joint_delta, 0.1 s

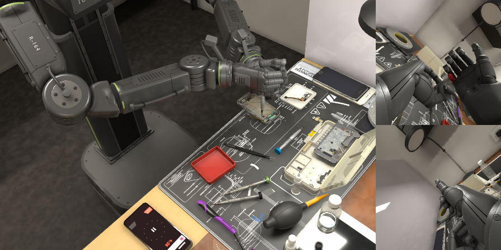R joints 54 14 -87 87 134 37 13, 558 157 193, 25 97 1, 97 -25 0, 0, tips 54 81 67, 19 51 76, 4 51 80, -10 48 76, -25 44 65. L joints 9 33 -35 100 137 10 -11, 554 103 118, 47 -88 -3, -88 -47 9, 0, tips 15 -27 90, 16 -43 91, 6 -37 53, -9 -35 47, -18 -35 43. Torso joints 706. Base. Camera 937 -415 763, -53 39 -75, 69 72 -11

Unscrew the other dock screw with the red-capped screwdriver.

R500500500502501502498500t500500500i500499501m500500500r500500500l500500500 L500500500500500500500501t501494498i501507496r500500500l501501501 B500500500
